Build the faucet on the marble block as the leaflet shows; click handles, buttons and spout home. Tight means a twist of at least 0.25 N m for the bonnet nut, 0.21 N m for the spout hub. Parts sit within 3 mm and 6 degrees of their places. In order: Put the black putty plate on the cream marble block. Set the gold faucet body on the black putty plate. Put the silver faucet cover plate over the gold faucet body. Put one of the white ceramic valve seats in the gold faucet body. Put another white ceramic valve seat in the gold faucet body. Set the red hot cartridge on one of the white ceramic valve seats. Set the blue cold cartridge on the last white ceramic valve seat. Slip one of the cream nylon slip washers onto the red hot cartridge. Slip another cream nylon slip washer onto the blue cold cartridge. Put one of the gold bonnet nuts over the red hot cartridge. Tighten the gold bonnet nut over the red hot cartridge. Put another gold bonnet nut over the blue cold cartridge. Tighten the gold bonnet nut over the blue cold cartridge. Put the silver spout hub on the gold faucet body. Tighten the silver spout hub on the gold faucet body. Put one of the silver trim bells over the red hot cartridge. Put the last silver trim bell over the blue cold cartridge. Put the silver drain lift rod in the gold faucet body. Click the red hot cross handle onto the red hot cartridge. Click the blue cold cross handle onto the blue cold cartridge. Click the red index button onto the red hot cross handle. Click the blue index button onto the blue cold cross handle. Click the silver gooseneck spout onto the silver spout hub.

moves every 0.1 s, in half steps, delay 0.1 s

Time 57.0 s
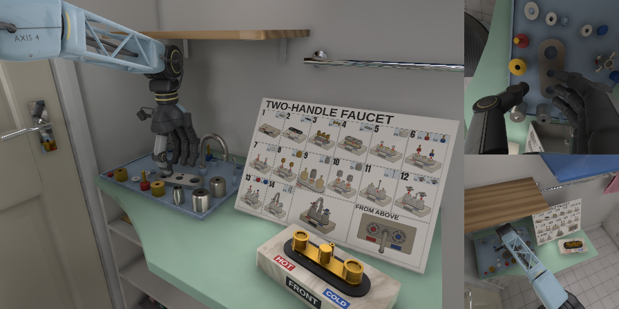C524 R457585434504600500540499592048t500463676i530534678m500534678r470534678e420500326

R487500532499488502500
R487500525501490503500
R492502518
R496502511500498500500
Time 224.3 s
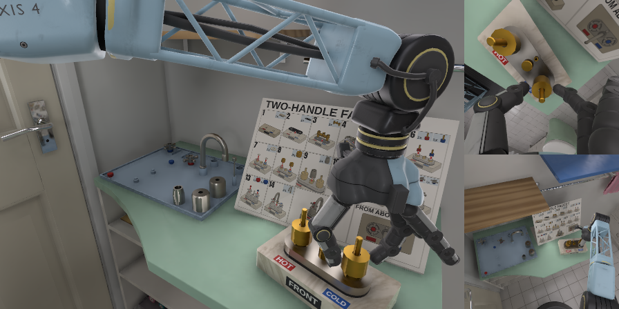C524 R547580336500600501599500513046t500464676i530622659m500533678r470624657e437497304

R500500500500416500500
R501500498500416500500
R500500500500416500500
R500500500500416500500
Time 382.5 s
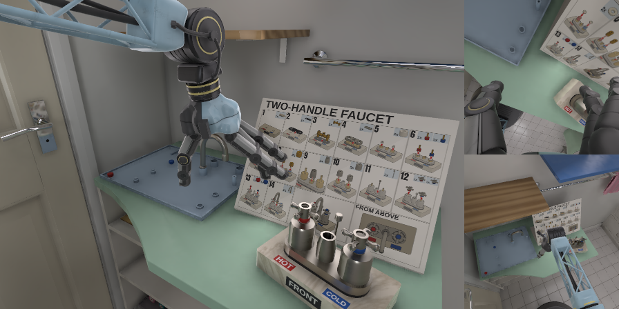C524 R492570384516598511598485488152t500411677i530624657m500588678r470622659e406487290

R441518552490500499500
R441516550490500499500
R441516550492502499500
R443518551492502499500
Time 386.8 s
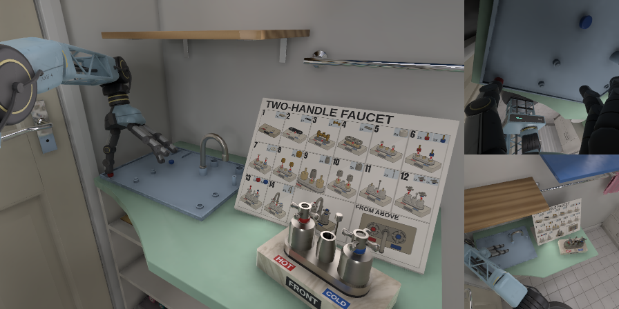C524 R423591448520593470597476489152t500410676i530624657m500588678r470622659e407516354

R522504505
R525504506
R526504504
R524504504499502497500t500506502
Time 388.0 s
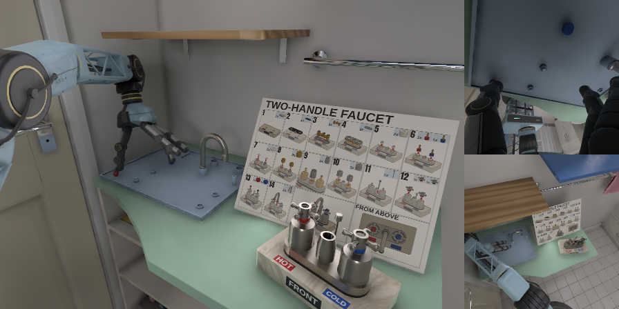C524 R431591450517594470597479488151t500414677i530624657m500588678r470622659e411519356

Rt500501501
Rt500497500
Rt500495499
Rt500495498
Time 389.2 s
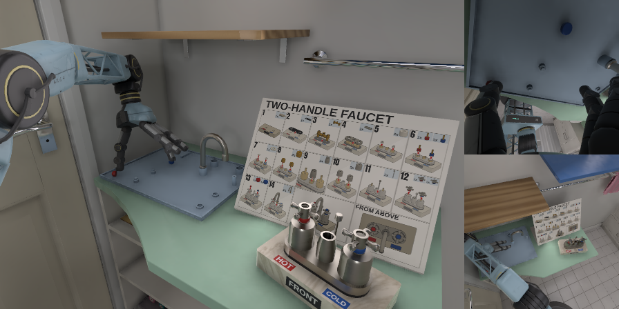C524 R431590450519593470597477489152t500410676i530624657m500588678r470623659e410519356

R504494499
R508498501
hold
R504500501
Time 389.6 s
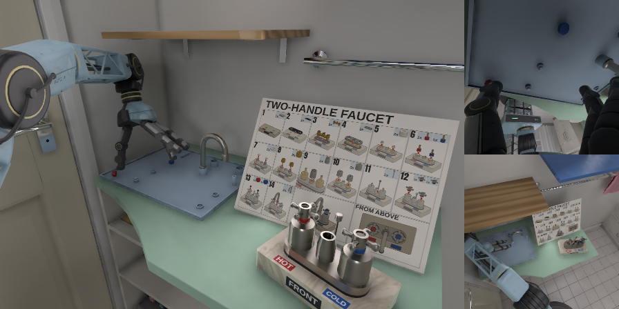C524 R432590450519593470597477489152t500410676i530624657m500588678r470623659e410519356

hold
hold
R501500498
R499504496
R499508496
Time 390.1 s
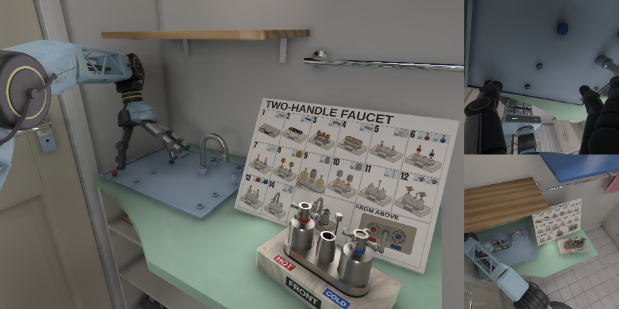C524 R432590450519593470597477489152t500410676i530624657m500588678r470623659e411519356

R499508496
R498508493
R496504494
R492500497
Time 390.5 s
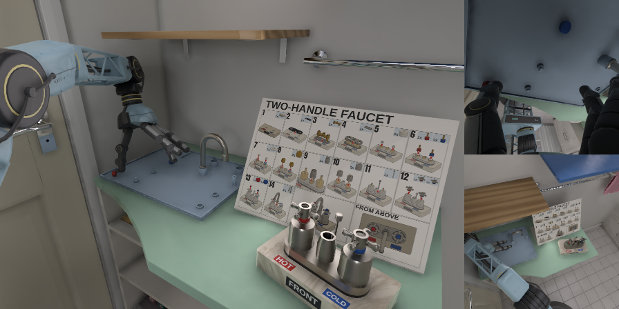C524 R432592449519593470597477489152t500410676i530624657m500588678r470623659e410518355

R492498499
R492498499
R492500499
R492500499
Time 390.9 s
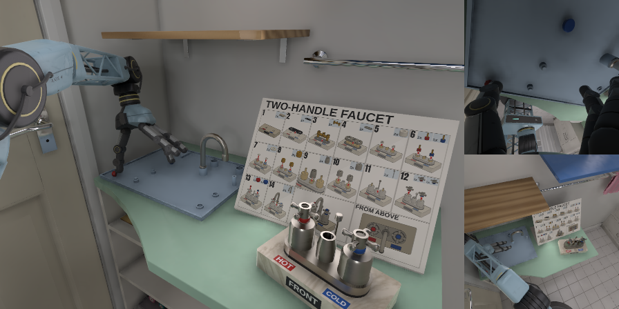C524 R430591449519593470597477489152t500410676i530624657m500588678r470623659e410518355

R492500497
R492500497
R492500499
R492500499
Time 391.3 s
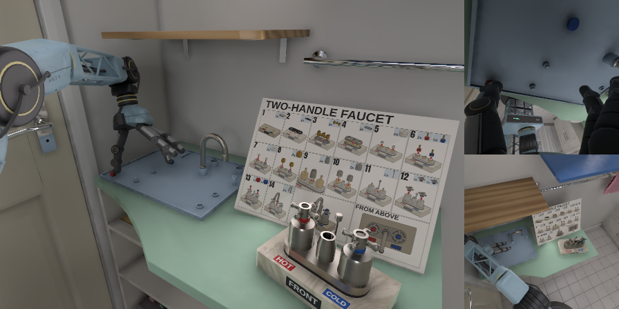C524 R428592448519593470597477489152t500410676i530624657m500588678r470623659e409517355

R494500500
R496498499
hold
R498500499
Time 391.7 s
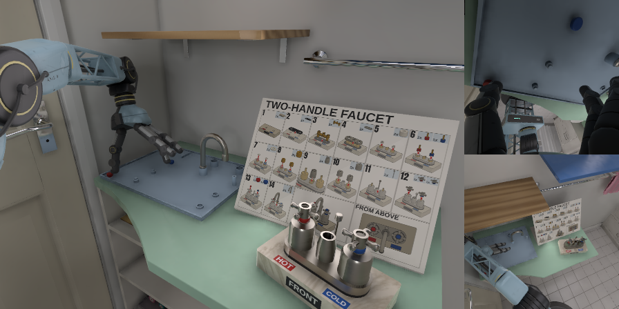C524 R427591448519593470597477489152t500410676i530624657m500588678r470623659e408517354

hold
R500500500
hold
hold
R500496500
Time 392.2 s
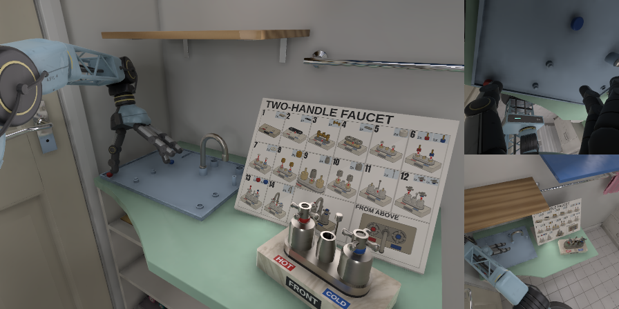C524 R427591448519593470597477489152t500410676i530624657m500588678r470623659e408517354

R500490500
R500486500
R501486498
R501486498
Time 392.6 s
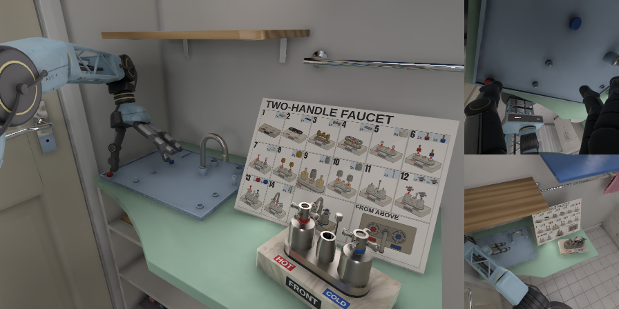C524 R427589448519593470597477489152t500410676i530624657m500588678r470623659e408517354

R500486500t500502500m500499500r500502498
R497486501t500505500m500496500
R498488499502502501500t500508500m500492500
R496490499t500510500m500490500
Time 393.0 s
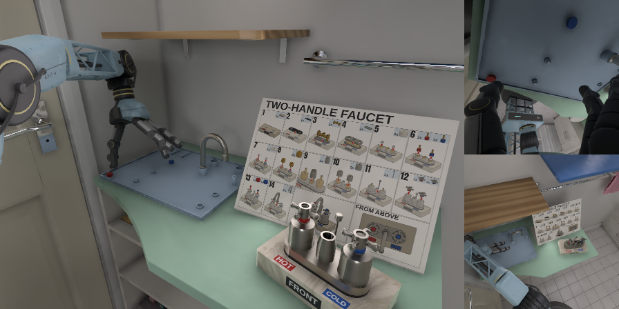C524 R426586448519594470597477488147t500414676i530624657m500585679r470622660e408516354

R496492499502502501500t500510499m500490499
R494494500502504501500t500508499m500490499
R494494500502504501500t500506500m500490500
R494496500502504501500t500506500m500490500
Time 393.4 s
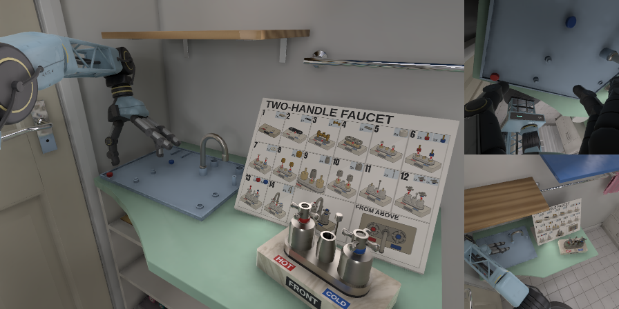C524 R425585448518594471596477486123t500425676i530624657m500571678r470622660e408516353

R492498499504504501500t500507500m500489500
R492498499504504501500t500508500m500489500
R489498501504506501500t500508500m500489500
R487500500506506502500t500508500m500489500
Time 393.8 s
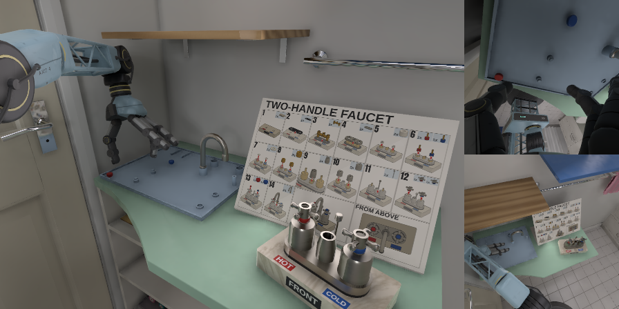C524 R423584448516595473596478482102t500432676i530624657m500558678r470622660e407515352

R487500500506506502500t500508500m500488500
R487500500506506502500t500509500m500488500
R487504502506508502500t500509500m500488500
R484500499506508502500t500509500m500489500
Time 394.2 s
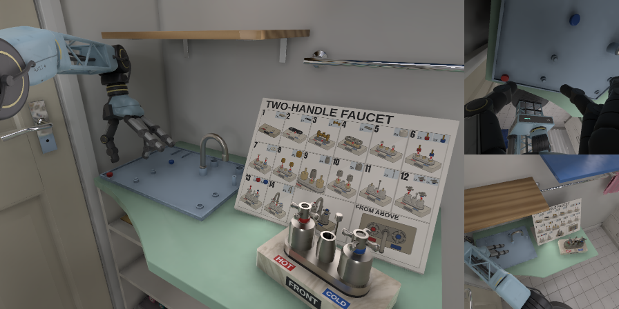C524 R421585449514596476595480477082t500440676i530624657m500546678r470622660e407513350

R484500499505508504500t500509500m500489500
R484502499507510504500t500509500m500488500
R485502499508510503500t500510500m500488500
R483500501506508502500t500511500m500495500
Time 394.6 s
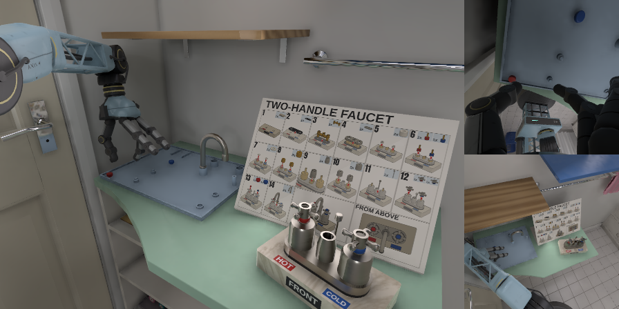C524 R417585448510597480594484469055t500452676i530624657m500530678r470622660e406511347

R483502501505508504500t500512500m500495500
R483502501505510504500t500512500m500496500
R483500501507510504500t500513500
R483502501507510504500t500513500
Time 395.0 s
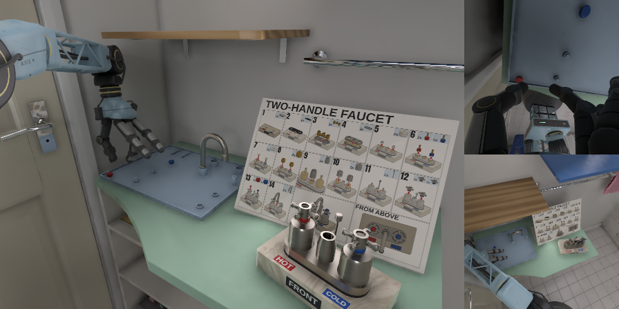C524 R413586449507598483592487462036t500465676i530624657m500523678r470622660e405509345

R484502499505508504500t500507498i500498501m500489497r500502498
R483504501505508504500t500502500i500501500m500499500r500503497
R483502501505508504500t500502500m500502501
R485502499506508502500t500502500m500505501r500505496
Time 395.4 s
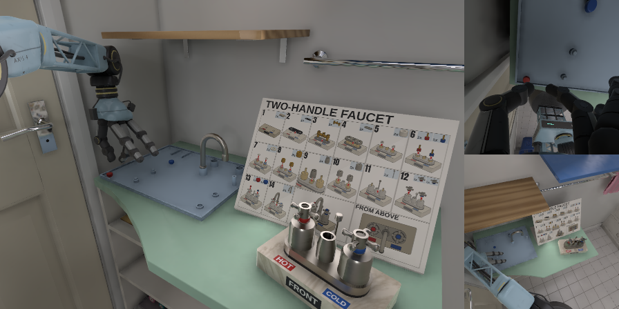C524 R409586449504599486589491456020t500473676i530623658m500517677r470621660e405508344

R487502500506508502500
R487502500505506504500
R489502501503506503500t500501500r500501499
R487504500503506503500
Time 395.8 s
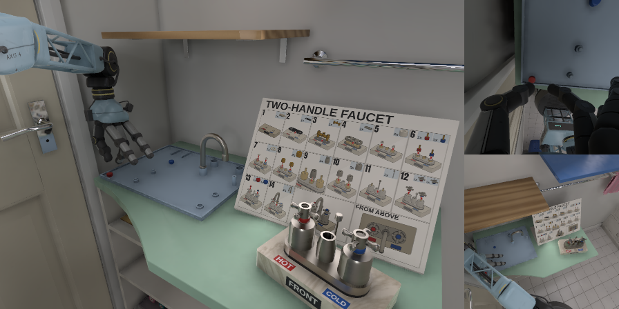C524 R406587449501600490587495451024t500475676i530625657m500522678r470625657e404506341

R487504500503506503500
R492502499503506503500
R492502499
R492504499502504501500
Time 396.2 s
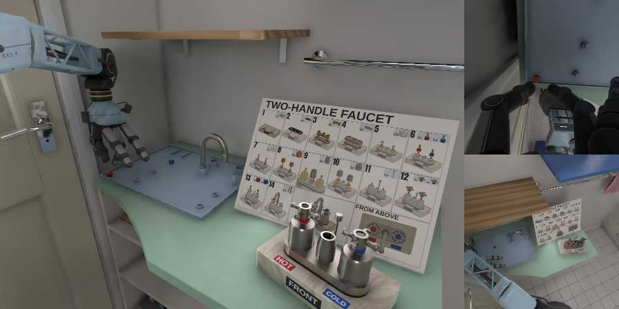C524 R404588449498600492585497447023t500475676i530625657m500522678r470625657e404505340

R491506501504504501500
R494506500503504503500
R496506501
R496510501502502501500
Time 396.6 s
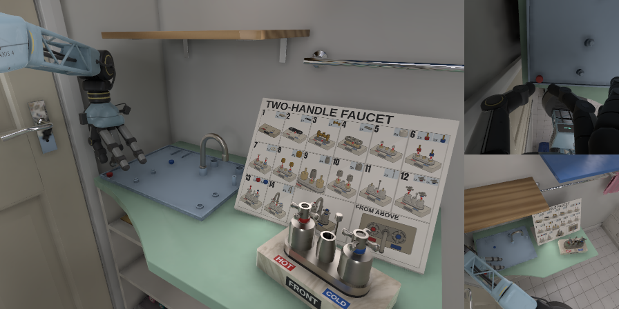C524 R402589449497600494583499444023t500475676i530625657m500522678r470625657e403505340

R496512499502502501500
R498510499
R500510500
R500508500
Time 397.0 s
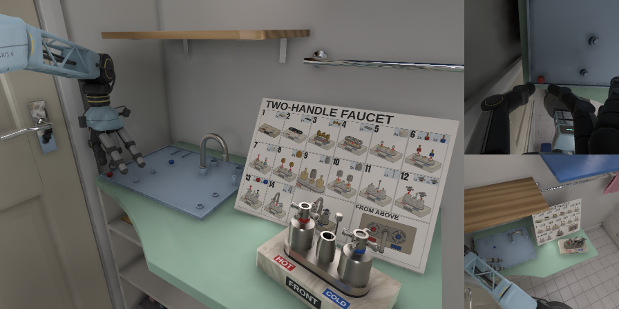C524 R401592450496600495583500444023t500475676i530625657m500522678r470625657e403505339

R500504500
R500504500
hold
hold
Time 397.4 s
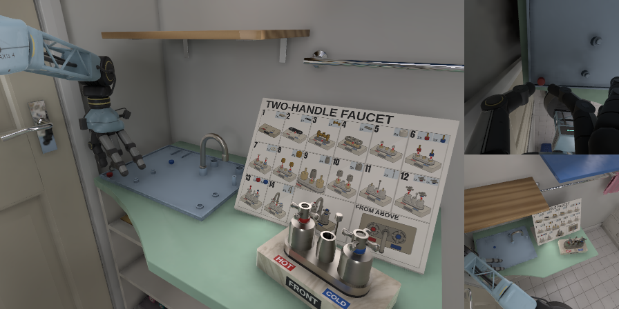C524 R401593450496600495583500444023t500475676i530625657m500522678r470625657e403505340

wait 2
R503508499t500501500m500499500
R503518499t500504499i500495504m500494498r500496503
R502520501t500501500i500500501m500499500r500499500
R500516500t500503499i500497502m500496499r500497502
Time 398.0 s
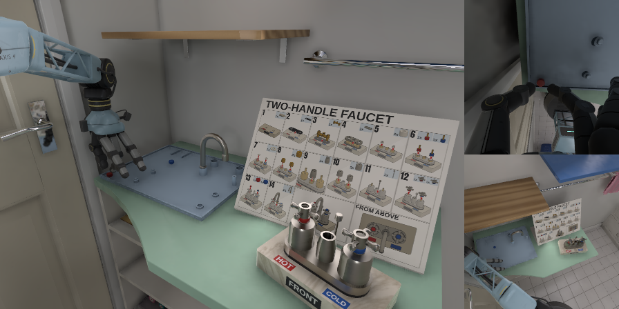C524 R401595449496600495583500444021t500476676i530624658m500521678r470624658e403505340

R500510500t500499500i500503498m500502501r500503498
R500506500
R500504500t500499501
hold
